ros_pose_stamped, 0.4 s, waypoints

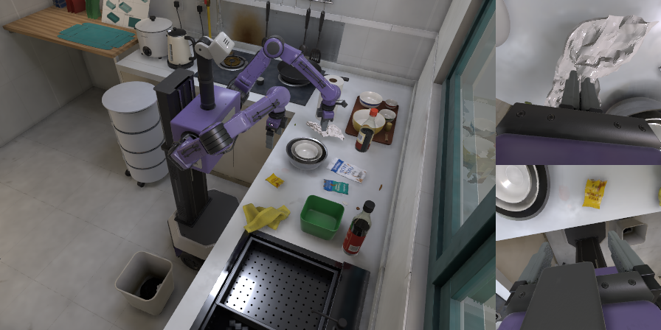R 358 12 984, 0 0 -100, 0 -100 0, 94. L 504 356 847, 1 0 -100, 47 -88 0, 7. Base. Camera 696 -1030 1899, -29 65 -70, 91 42 2
right_pose: {position: {x: 0.3584, y: 0.0123, z: 0.9845}, orientation: {x: 1.000, y: 0.000, z: 0.000, w: 0.000}}
right_gripper: {position: 0.0940}
left_pose: {position: {x: 0.5037, y: 0.3562, z: 0.8469}, orientation: {x: 0.970, y: 0.244, z: 0.003, w: 0.001}}
left_gripper: {position: 0.0066}
base: {forward: 0.0000, left: 0.0000, turn_left: 0.000}

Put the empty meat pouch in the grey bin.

right_pose: {position: {x: 0.3584, y: 0.0123, z: 0.9846}, orientation: {x: 1.000, y: 0.000, z: 0.000, w: 0.000}}
left_pose: {position: {x: 0.5049, y: 0.3075, z: 0.9284}, orientation: {x: 0.955, y: 0.297, z: -0.003, w: 0.010}}
left_gripper: {position: 0.0021}
